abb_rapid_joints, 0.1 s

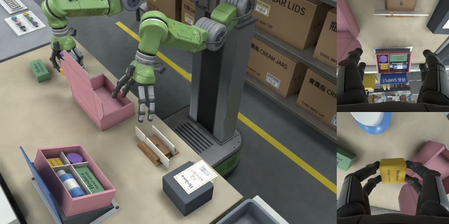R joints 3 1 60 44 52 -126 -80, 569 -194 97, 7 13 -99, -55 83 7, 49, tips 18 -32 146, 18 33 146, -18 33 146, -18 -32 146. L joints 9 -20 78 67 43 -124 -56, 561 270 223, 42 6 -90, 0 100 7, 126, tips 18 74 147, 18 -74 147, -18 -74 147, -18 74 147. Torso joints 736. Base. Camera 961 962 977, -44 -56 -70, -78 62 0
T_ROB_R: MoveAbsJ [3.5,0.7,60.4,43.6,52.4,-126.2,-80.1], vmax, fine, tool0;
T_ROB_R: g_MoveTo 48.8;
T_ROB_R: Set_thumb [18.4,-32.3,146.4];
T_ROB_R: Set_index [18.4,32.5,146.4];
T_ROB_R: Set_middle [-18.4,32.7,146.4];
T_ROB_R: Set_ring [-18.4,-32.2,146.3];
T_ROB_L: MoveAbsJ [8.6,-19.7,78.2,66.5,43.2,-123.7,-56.5], vmax, fine, tool0;
T_ROB_L: g_MoveTo 126.1;
T_ROB_L: Set_thumb [18.4,74.0,146.6];
T_ROB_L: Set_index [18.4,-74.0,146.6];
T_ROB_L: Set_middle [-18.4,-74.0,146.6];
T_ROB_L: Set_ring [-18.4,74.1,146.5];
Set_torso [735.7];
Set_base [0.0,0.0,0.0];

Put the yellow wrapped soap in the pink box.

T_ROB_R: MoveAbsJ [2.7,-4.5,66.2,44.5,51.7,-126.1,-66.0], vmax, fine, tool0;
T_ROB_R: g_MoveTo 33.8;
T_ROB_R: Set_thumb [18.4,-20.0,143.7];
T_ROB_R: Set_index [18.4,15.0,142.6];
T_ROB_R: Set_middle [-18.4,15.2,142.6];
T_ROB_R: Set_ring [-18.4,-15.5,142.4];
T_ROB_L: Set_index [18.4,-74.1,146.5];
